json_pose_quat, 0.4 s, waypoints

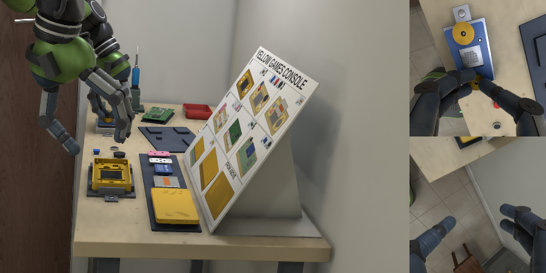R 454 -121 189, 44 10 -89, 90 -3 44, 59, tips 0 -38 145, 12 38 147, -12 38 147. L 238 562 50, 0 0 -100, 100 3 0, 5, tips 0 10 142, 12 -11 145, -12 -14 146. Base. Camera 761 -967 443, -17 95 -26, 97 20 9
{"right": {"position": [0.454, -0.121, 0.189], "rotation": [0.122, 0.691, 0.685, 0.195], "gripper": 0.059, "thumb": [0.000, -0.038, 0.145], "index": [0.012, 0.038, 0.147], "middle": [-0.012, 0.038, 0.147]}, "left": {"position": [0.238, 0.562, 0.050], "rotation": [0.001, 0.695, 0.719, -0.002], "gripper": 0.005, "thumb": [0.000, 0.010, 0.142], "index": [0.012, -0.011, 0.145], "middle": [-0.012, -0.014, 0.146]}, "base": [0.000, 0.000, 0.000]}

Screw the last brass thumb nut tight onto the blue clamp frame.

{"right": {"position": [0.455, -0.121, 0.189], "rotation": [0.123, 0.691, 0.685, 0.195], "thumb": [0.000, -0.039, 0.145], "index": [0.012, 0.039, 0.146], "middle": [-0.012, 0.039, 0.146]}, "left": {"position": [0.238, 0.561, 0.048], "rotation": [0.004, 0.800, 0.599, -0.005], "gripper": 0.000, "thumb": [0.000, -0.008, 0.133], "index": [0.012, 0.006, 0.137], "middle": [-0.012, 0.004, 0.138]}}
